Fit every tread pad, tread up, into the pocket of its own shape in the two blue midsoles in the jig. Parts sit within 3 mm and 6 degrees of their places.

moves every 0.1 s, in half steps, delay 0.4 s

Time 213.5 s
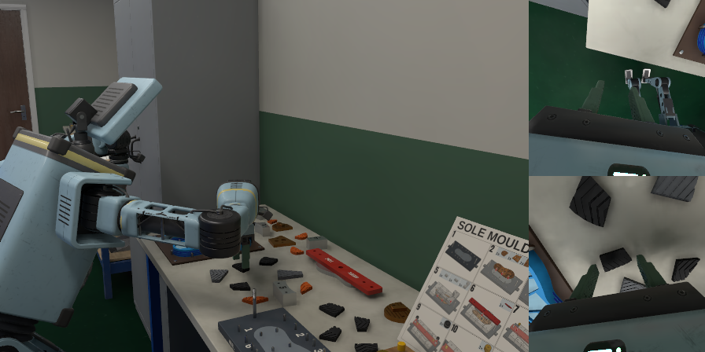C512 R481639607501600500540499409068e474591531 L367615705500600500543500410043e300573739

R500500500500500500483
hold
hold
hold
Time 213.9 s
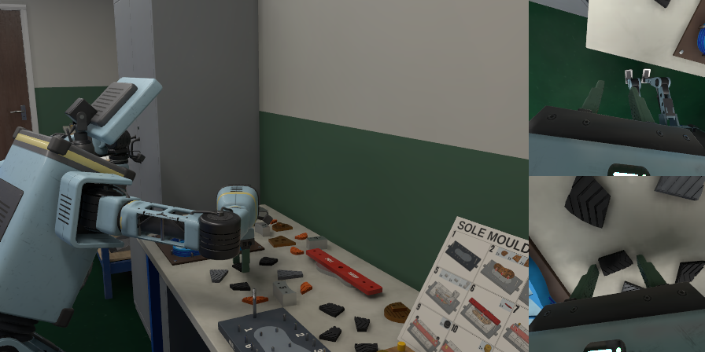C512 R481642607501600500540499409068e474591531 L367615705500600500543500410043e300573739

R500500500500500500494
hold
hold
R500480500
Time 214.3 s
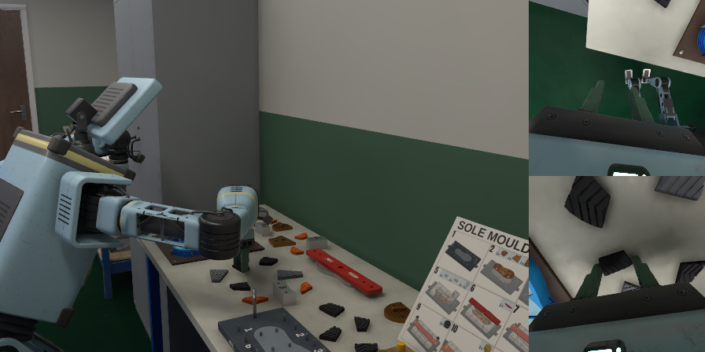C512 R481642607501600500540499409054e474591531 L367615705500600500543500410043e300573739

R499454501500502500500
R490430509501512499500
R479420522500524500500e512472525
R460438539500546500500e517474542
R442466556500568500500
R431488564499578501500e521490570
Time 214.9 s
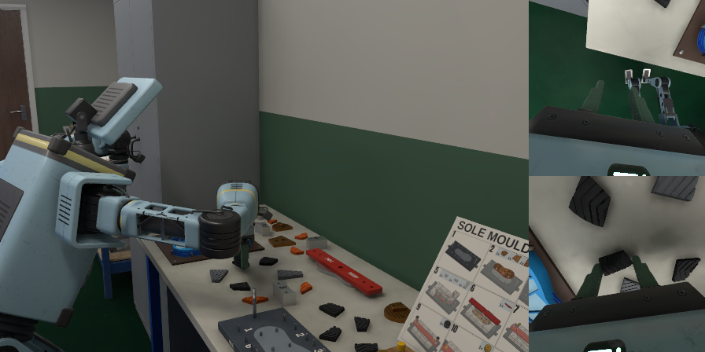C512 R481637607501600500540499408054e474590531 L368615705500600500543500410043e300573739

R428498566500582503500e517476574
R429500568501584501500e513464573
R429500568500584500500e510460575
R428502566500584500500e503466586
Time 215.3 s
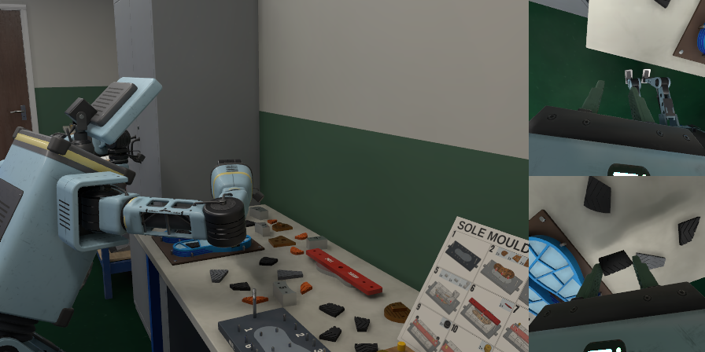C512 R473624615501600500508500400054e477586540 L367615705500600500543500410043e300573739

R428498566501586501500e498474589
R429502565501584501500e495484586
R437514558501574501500e491490579
R450524546501560501500e490500563
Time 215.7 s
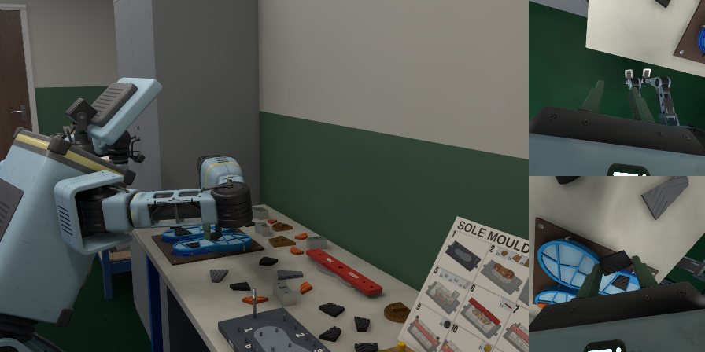C512 R455624631501600499441499419054e480577562 L367615705500600500543500410043e300573739

R469532528501538501500
R487532512500518500500
R496518504500506500500
hold
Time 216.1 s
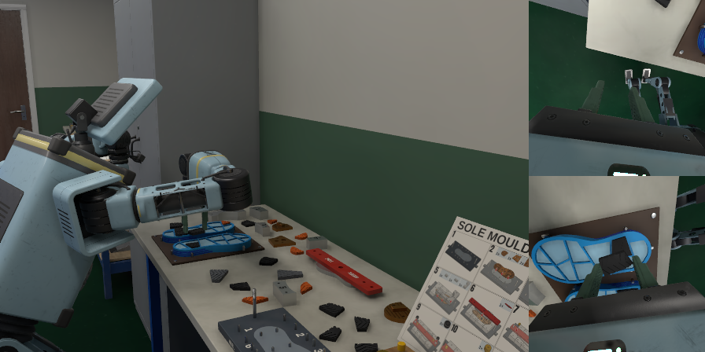C512 R441626644500600500407500464054e478575578 L367615705500600500543500410043e300573739

hold
R501506499
R501512499
R500510500
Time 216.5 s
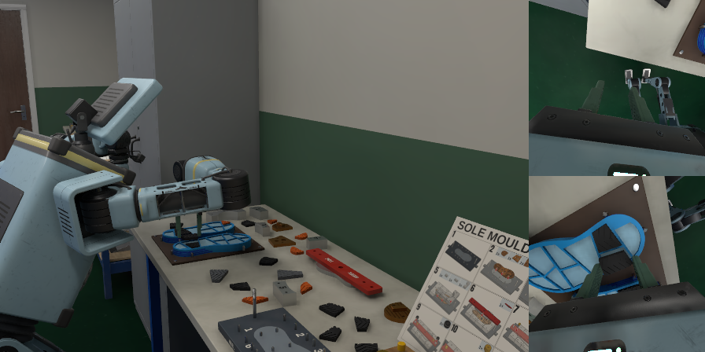C512 R438631647500600500403500477054e478577581 L368615705500600500543500410043e300573739

R500508500
R500506500
R500506500
R500506500
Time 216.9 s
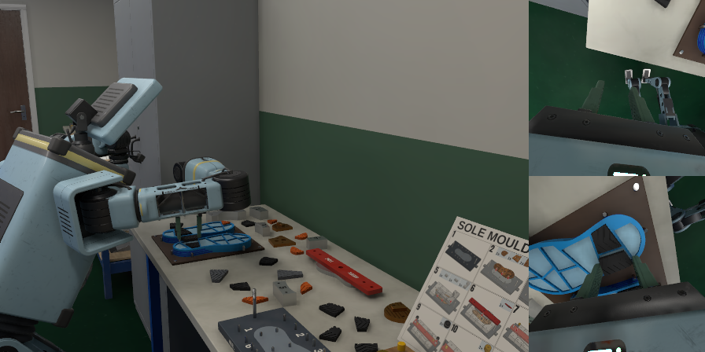C512 R438633647500600500403500477054e478578581 L368615705500600500543500410043e300573739

hold
R500504500
R500504500500500500510
R500502500500500500507
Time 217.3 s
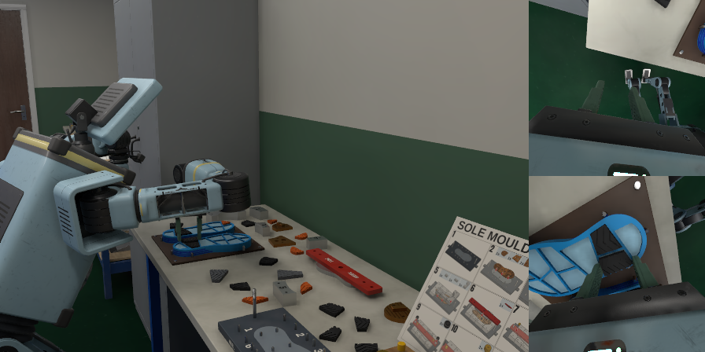C512 R438634647500600500403500477054e478579581 L367615705500600500543500410043e300573739

hold
R500500500
hold
hold
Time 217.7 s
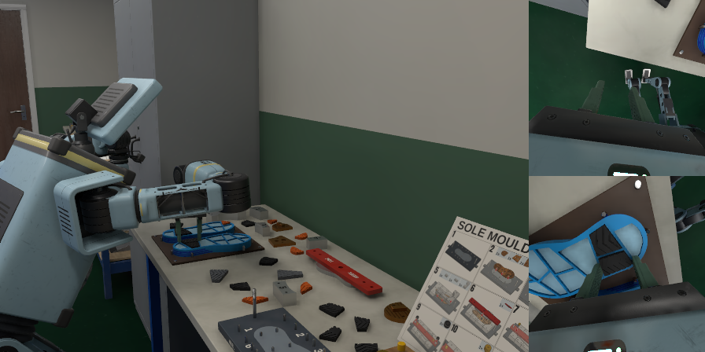C512 R438635647500600500403500477062e478579581 L367615705500600500543500410043e300573739

R501482499
R505462493500500500517
R514450477
R527452456500498500500
R545470428500496500500e509490413
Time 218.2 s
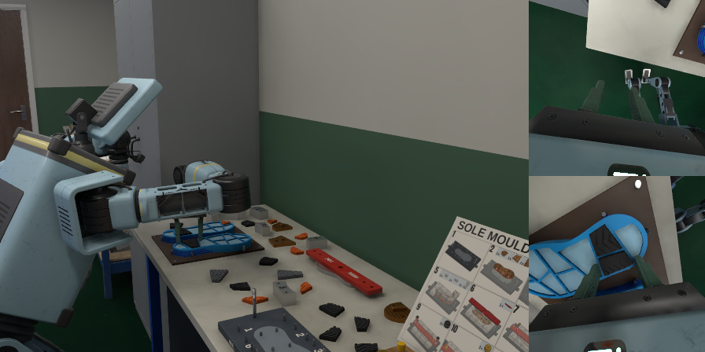C512 R438635647500600500403500477061e478579581 L367615705500600500543500410043e300573739

R558490406500494500500e503498385
R564500392500494500500
R565500391499494499500
R567500390499494499500
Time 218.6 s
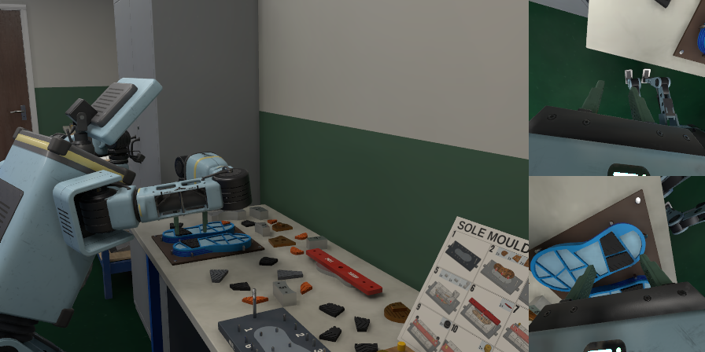C512 R442625640500600500403500476078e479575569 L367615705500600500543500410043e300573739

R567500390499494499500
R567500387499494499500
R567500390499494499500
R565500391497494500500
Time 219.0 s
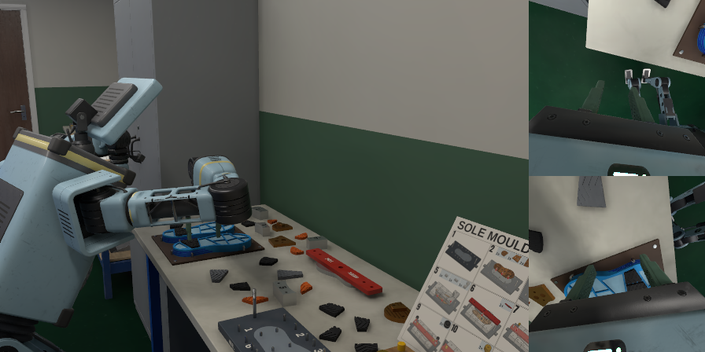C512 R454624620500600500404500472078e478577547 L368615705500600500543500410043e300573739

R564502395497494500500
R556518407499496499500
R544536427499496499500
R526542454
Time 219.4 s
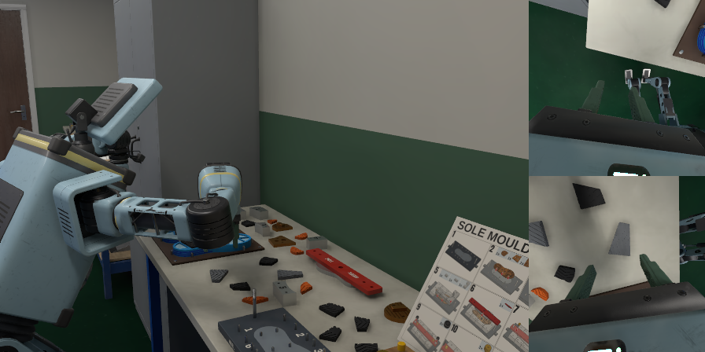C512 R469625596500600500406500467078e468582519 L367615705500600500543500410043e300573739

R511536479
R503520494
hold
hold
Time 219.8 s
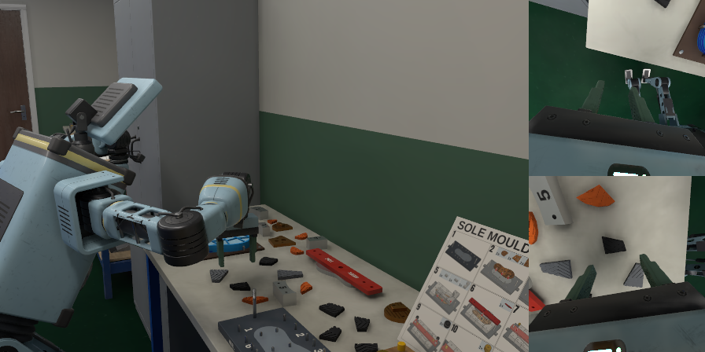C512 R481628576500600500407500464078e456584504 L367615705500600500543500410043e300573739

hold
R501508501500500500482
R500516500
R500522500
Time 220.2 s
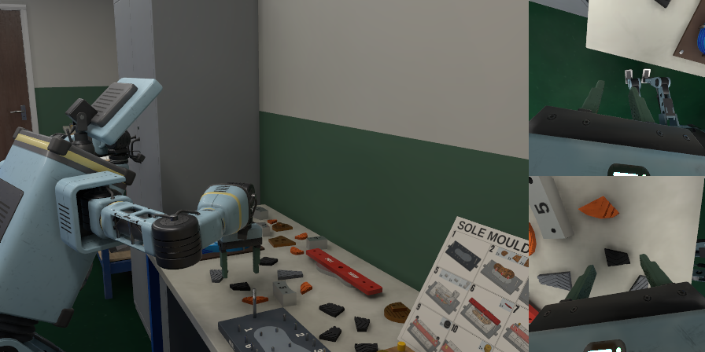C512 R483633573500600499407500463078e454585502 L367615705500600500543500410043e300573739

R500526500
R500528500
R500524500
R497518500
R499512499
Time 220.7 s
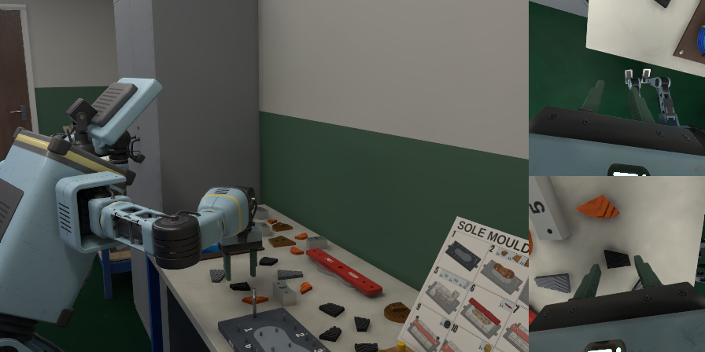C512 R483637573500600499407500464060e454585502 L367615705500600500543500410043e300573739

R500504500
hold
R501500501500500500482
R500500500
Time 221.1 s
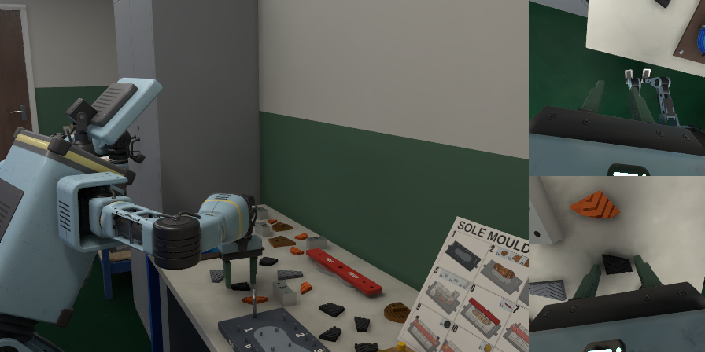C512 R482642573500600499407500464060e454586502 L367615705500600500543500410043e300573739

hold
hold
hold
R500500500500500500495
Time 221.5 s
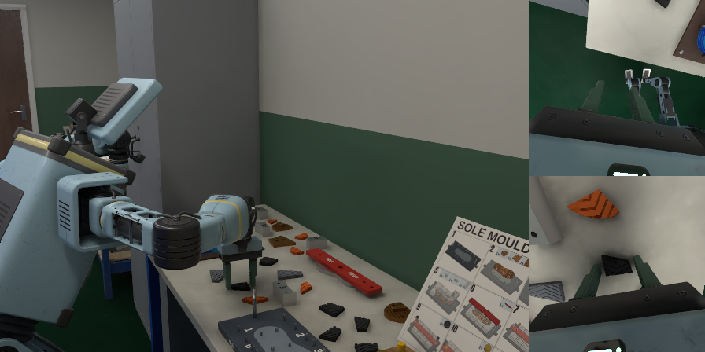C512 R483642574500600499407500464051e454586502 L367615705500600500543500410043e300573739

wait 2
R500478503
R498454507500502500500
R492428529500510500500
R482412557500518500500
R474408589500528500500e564476572 Le499500499
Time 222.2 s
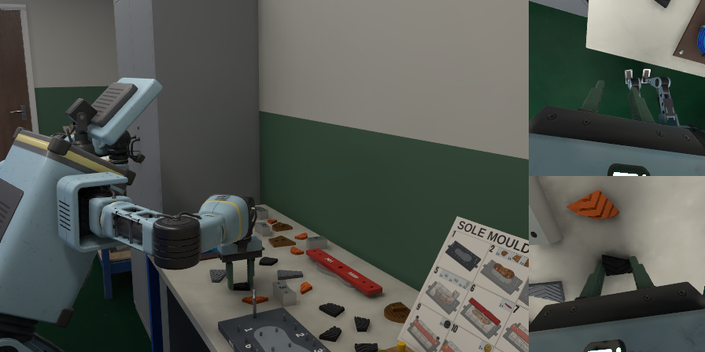C512 R482642573500600499407500464045e454585502 L367615705500600500543500410043e300573739

R464420612500536500500e571464595 Le501500499
R459448624500540500500e569462610
R458480626501542501500e559472617
R458496628501542501500e549474621
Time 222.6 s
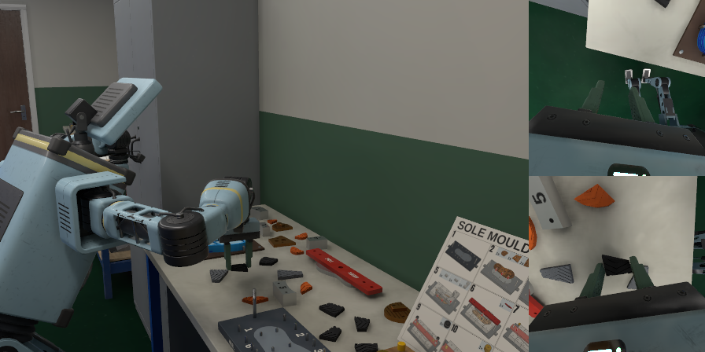C512 R480628580501600500405500470045e459584507 L367615705500600500543500410043e300573739

R458502628501542501500e537474626
R458502628503542500500
R458500628503542500500
R458500628503544500500
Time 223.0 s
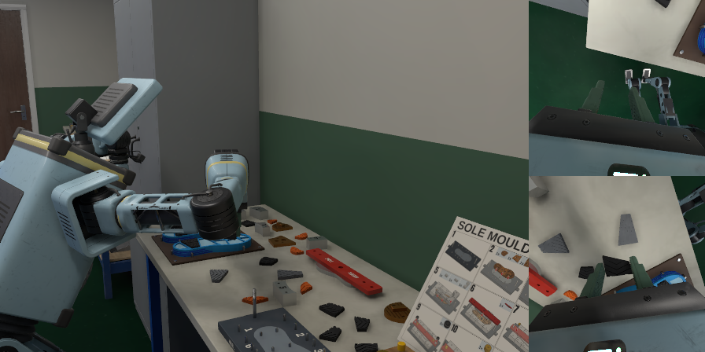C512 R471616609500600499400500503045e476575537 L367615705500600500543500410043e300573739

R459502627501544501500e492484630
R459502627500542500500e481484627
R458502628501542499500e469488626
R458512626503542500500e461496620
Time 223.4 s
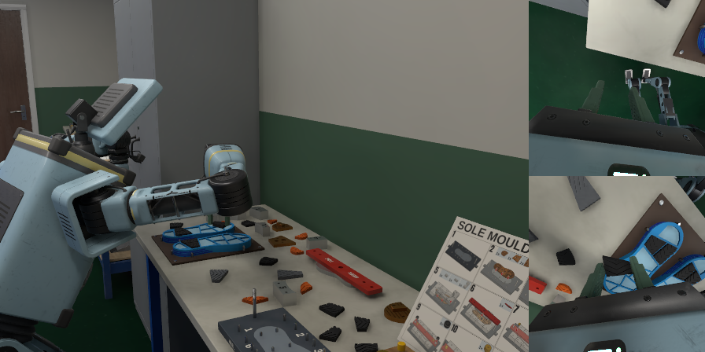C512 R462615633500600499405500530045e479572559 L367615705500600500543500410043e300573739

R462522622503540500500e454504613
R467548606501536501500e455518599
R472570585500528500500e461532579
R485566552501518499500
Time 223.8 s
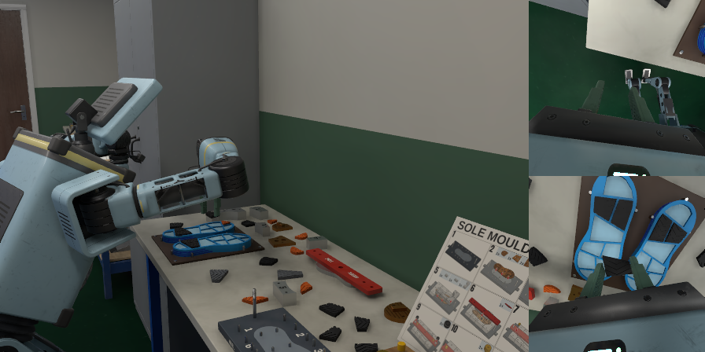C512 R452616664500600499422500562045e472569594 L367615705500600500543500410043e300573739

R495550524
R501524507503502500500
R503510500
hold
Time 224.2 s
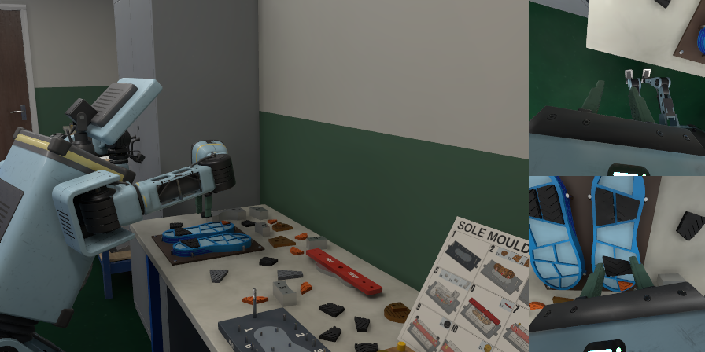C512 R444627685499600499439500579045e463574612 L367615705500600500543500410043e300573739

hold
R500504497500502500500
R500508497
R499508499
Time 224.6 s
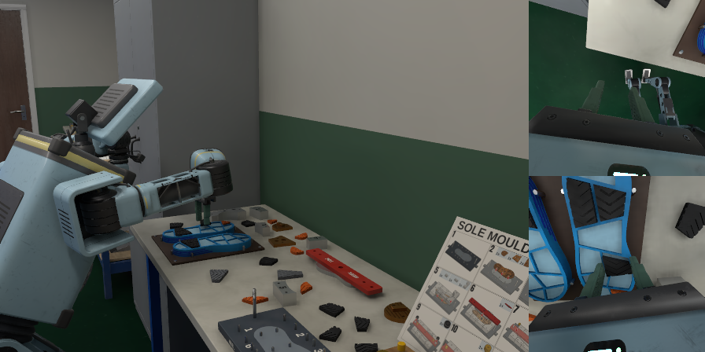C512 R444631687500600500440499580045e463576612 L368615705500600500543500410043e300573739

R500506500
R500506500
R500506500
R500506500
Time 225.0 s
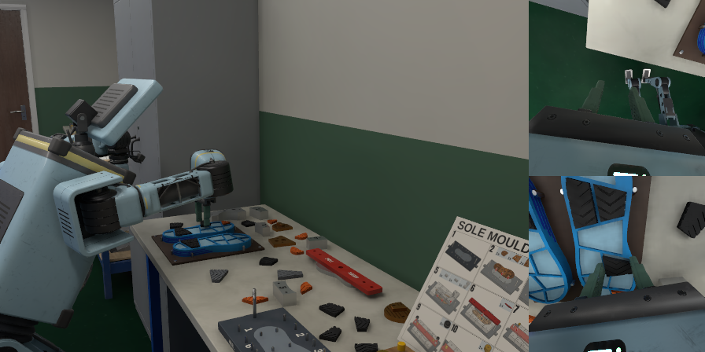C512 R444632687500600500441499581045e464576612 L367615705500600500543500410043e300573739

R500504500
R500504500
R500504500500500500510
R500502500500500500507
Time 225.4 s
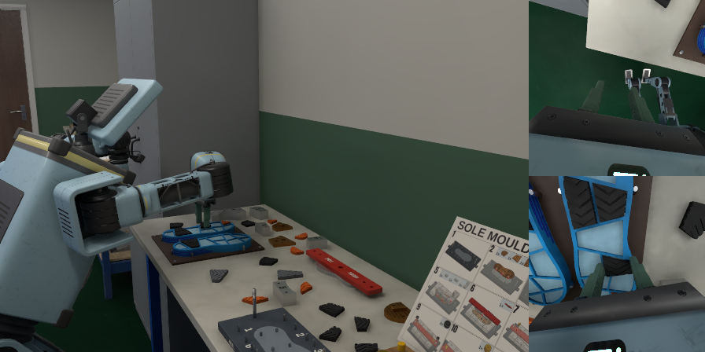C512 R444634687500600500441499581045e464577612 L367615705500600500543500410043e300573739

hold
hold
hold
hold
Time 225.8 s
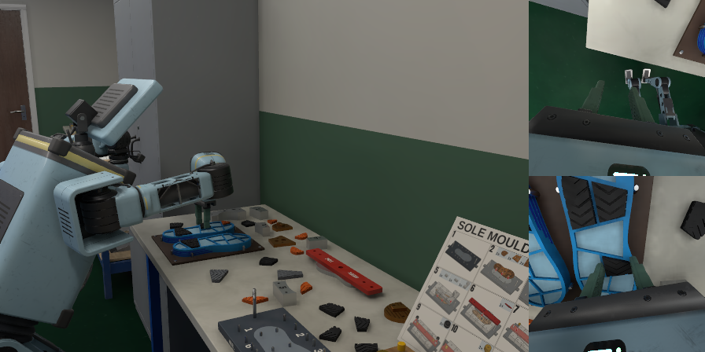C512 R444635687500600500441499581053e464578612 L367615705500600500543500410043e300573739

R501482499
R503462494500500500509
R515452478500498500500
R530452459500494500500
R551468434500492500500e537480434
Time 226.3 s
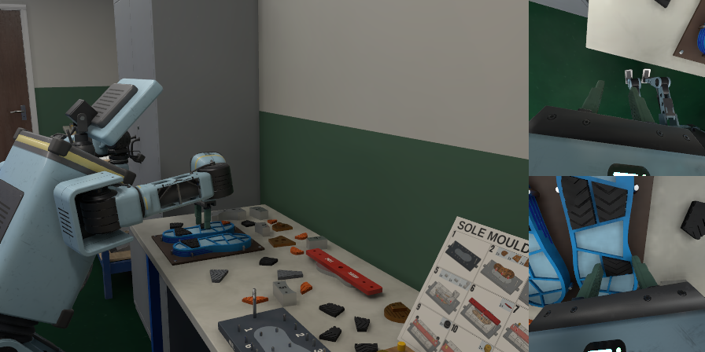C512 R444635687500600500441499581052e464577612 L367615705500600500543500410043e300573739

R563490415500488500500e543488411
R571500402500486500500 L500500500
R574502397497486500500
R576500397499488499500
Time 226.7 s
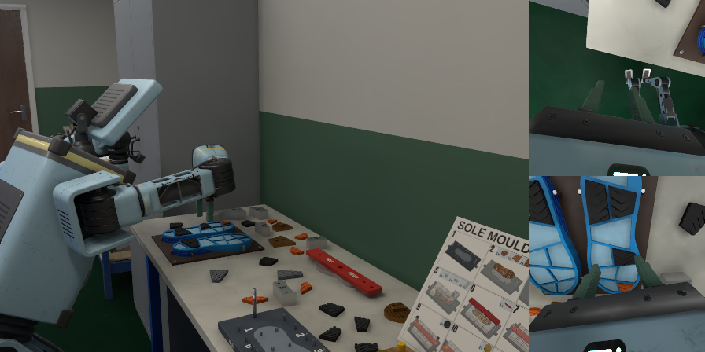C512 R449624680500600501439499579061e469572603 L367615705500600500543500410043e300573739

R575500398500488500500e521508393
R574500397500486500500e513506393
R575500396499486499500e504502395
R575500396497486500500
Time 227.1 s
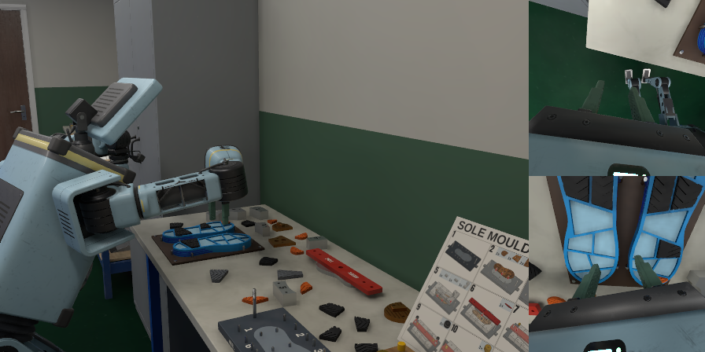C512 R464624659500600500431500572061e478574580 L367615705500600500543500410043e300573739

R574498397497488500500
R575500398500488500500
R575502398500486500500
R574500397499486499500e480506428
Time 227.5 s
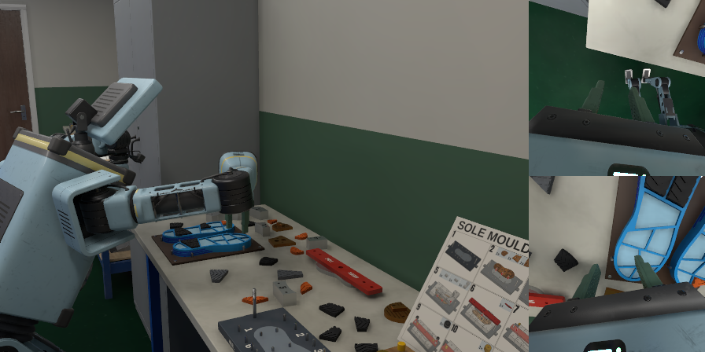C512 R479624639500600501425500566061e479574562 L367615705500600500543500410043e300573739

R575498396499486499500e479502433
R575498396499486499500
R574502397499488499500
R574502400499488499500
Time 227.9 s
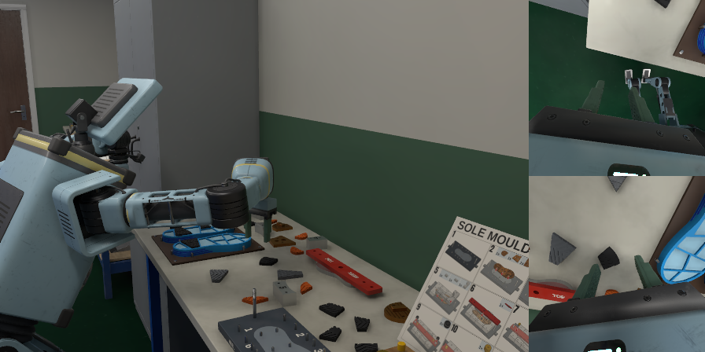C512 R496624617500600501419499558061e477578542 L367615705500600500543500410043e300573739

R571504402497486500500
R560518415499488501500
R548536434500492500500
R529542460499494499500
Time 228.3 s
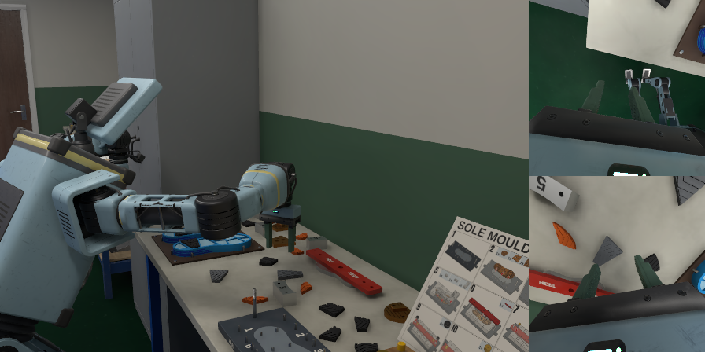C512 R512624595500600501413500550061e473579529 L367615705500600500543500410043e300573739

R513536482
R503520494
R501506499
hold
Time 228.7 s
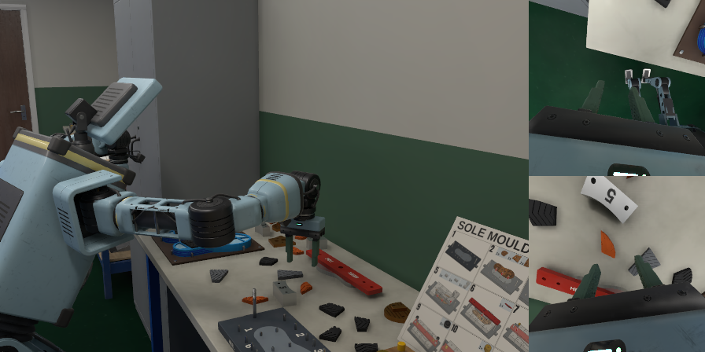C512 R526628576499600500409499542061e470582523 L367615705500600500543500410043e300573739

hold
R499508501500500500482
R499514501e500494497
R500522500
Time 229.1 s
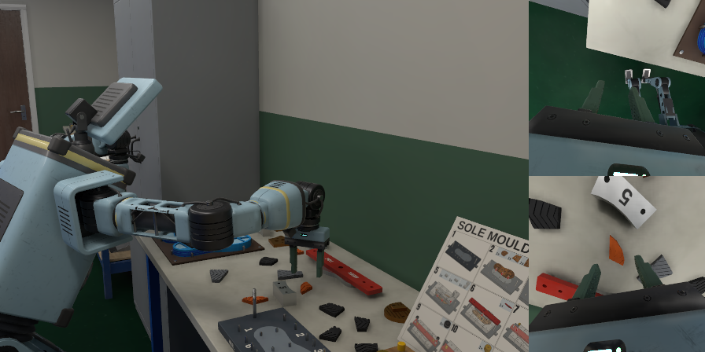C512 R527633574500600500409500541061e470583523 L367615705500600500543500410043e300573739

R503526500
R501528499
R500524500
R500518500
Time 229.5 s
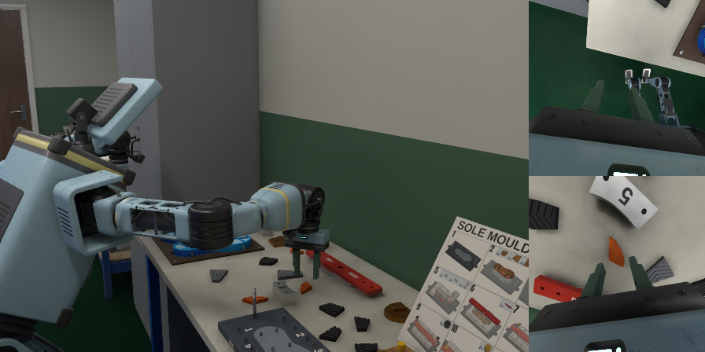C512 R527635574500600500409500541043e470583523 L367615705500600500543500410043e300573739

R500510500
R500504500
hold
R500500500500500500482
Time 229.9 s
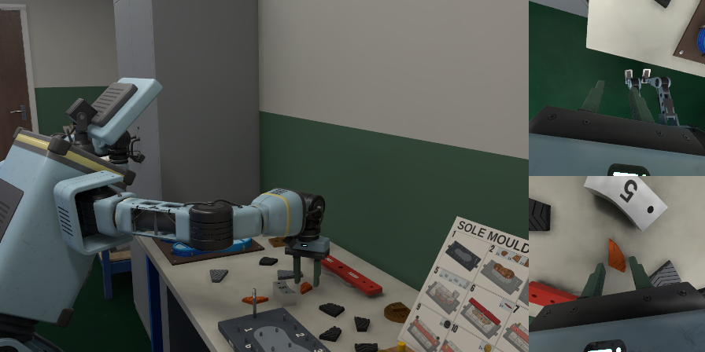C512 R528641574500600500409500541043e470584523 L367615705500600500543500410043e300573739

hold
hold
hold
hold
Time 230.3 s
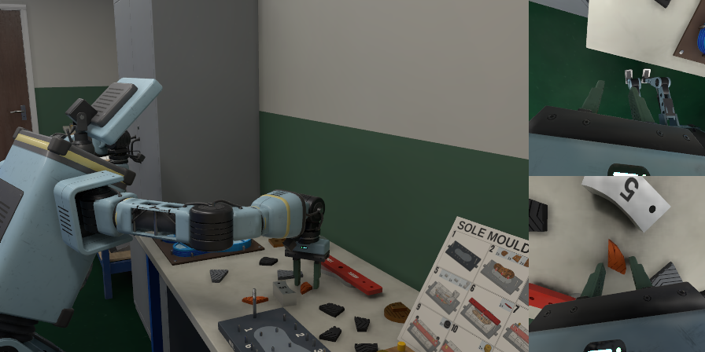C512 R528642574500600500409500541036e470584523 L367615705500600500543500410043e300573739

R500500500500500500494
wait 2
R500482500
R500460500
R500434503500502500500
R495422510500506500500
R485436531500516500500
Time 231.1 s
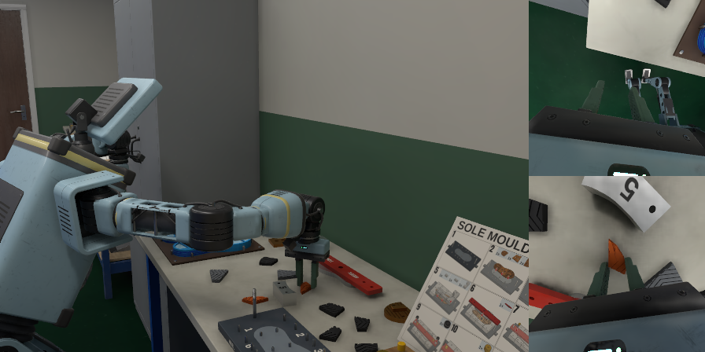C512 R528642574500600500409500541029e470584523 L367615705500600500543500410043e300573739

R472462553500530500500
R459482579500546500500
R448494597501556499500e517488536 Le500502500
R440502607500562500500e519486545
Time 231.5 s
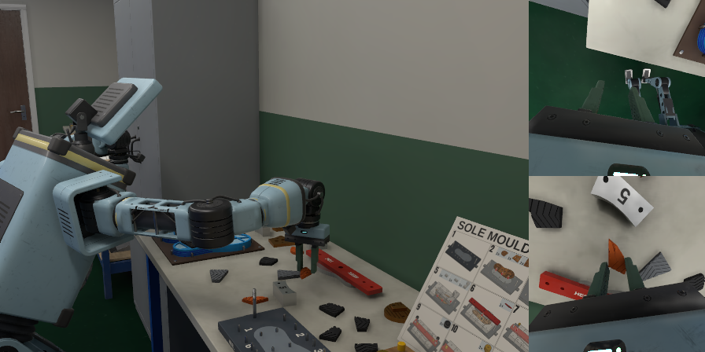C512 R527627575500600500410500544029e470581524 L367615705500600500543500410043e300573739

R440500609501566501500e520488555
R440500612503566500500e522492562
R439502611501566499500e521490573
R439500611501566501500e518486579
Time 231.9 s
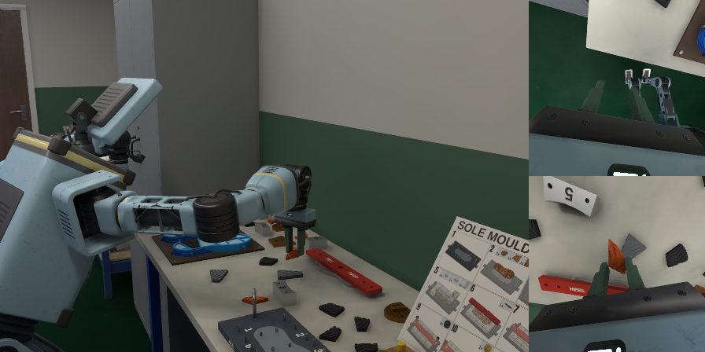C512 R517624593501600500432501573029e474579532 L367615705500600500543500410043e300573739

R439500611501568501500
R439500611501568501500
R439500611501566499500
R440500609501564499500e499490596
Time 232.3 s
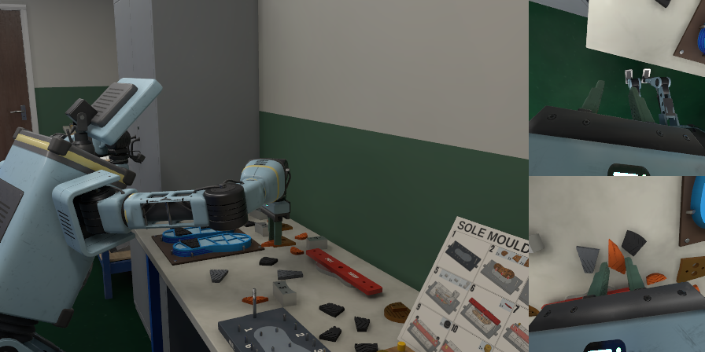C512 R503624617501600500475501597029e478576547 L367615705500600500543500410043e300573739

R443504604501562501500e493490593
R451514589501554501500e489494583
R462526571500544500500
R477532543501528499500
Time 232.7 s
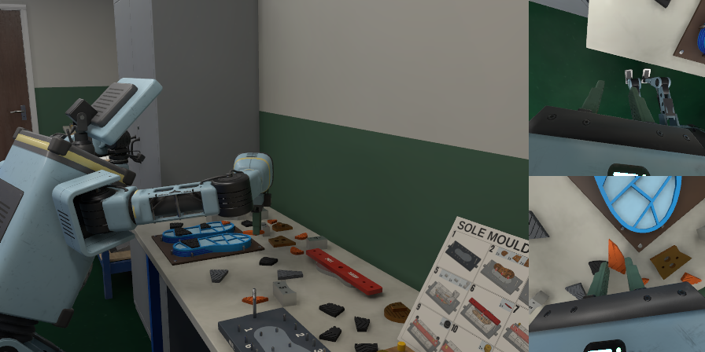C512 R491624638500600500518500598029e480575562 L367615705500600500543500410043e300573739

R489532518501512499500
R496520504
R499506501
R500500500501500501500
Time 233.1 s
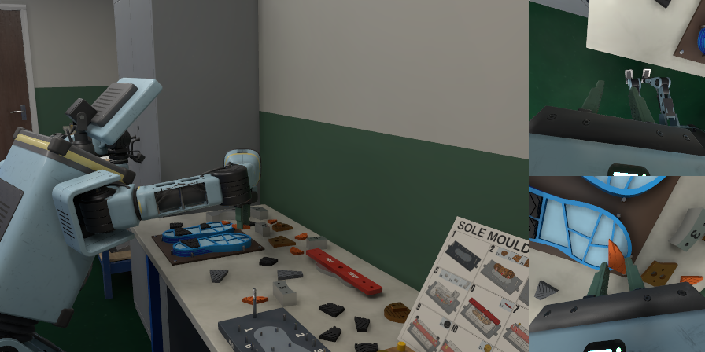C512 R480628659500600500558500582029e477575583 L367615705500600500543500410043e300573739

hold
hold
R500504500
R501508501
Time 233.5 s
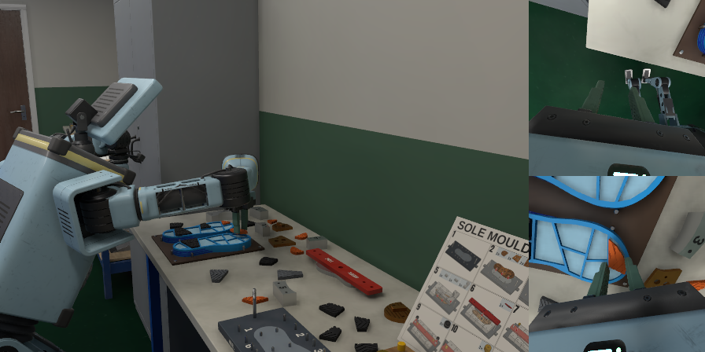C512 R479631660500600500560499580029e477576583 L367615705500600500543500410043e300573739

R501510501
R500508500
R499506499
R500506500
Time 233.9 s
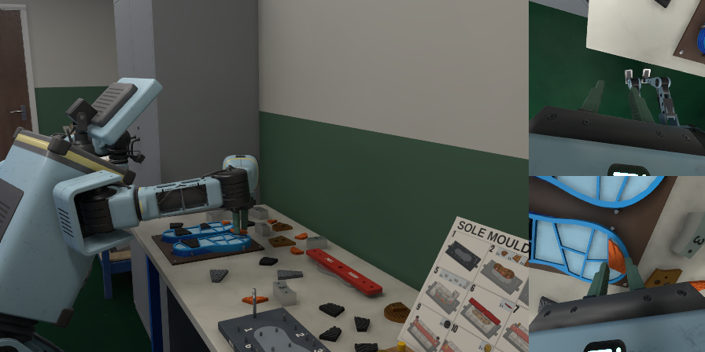C512 R479632660500600501560500580029e477577583 L367615705500600500543500410043e300573739

hold
R500504500
R500504500
R500504500500500500510
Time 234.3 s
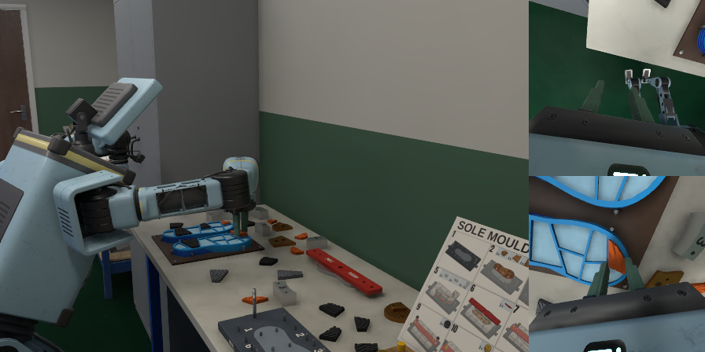C512 R479633660500600501560500580029e477577583 L367615705500600500543500410043e300573739

R500502500500500500507
hold
hold
hold
